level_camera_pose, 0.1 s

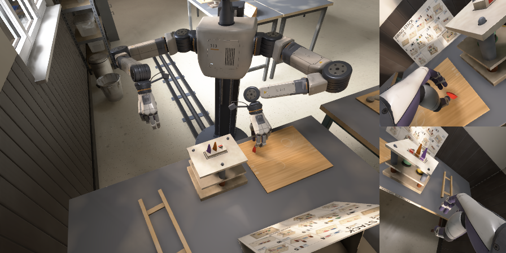R -208 675 707, 0 100 0, 22 0 -98, 40, tips 15 19 124, 24 74 125, 6 74 125, -10 40 66, -21 39 59. L 244 796 661, 2 100 -7, -27 7 96, 24, tips 15 -27 124, 24 -66 125, 6 -66 125, -10 -40 66, -22 -39 60. Base. Camera 878, -6 71 70, 100 8 0
R448669427500600500522500402040t500500500i500500500m500500500r500500500l500500500 L561699415502600493473507596024t500500500i500500500m500500500r500500500l500500500 B500500500

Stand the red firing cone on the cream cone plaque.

Rl500500499 L561705415502600493472507596024l501499500
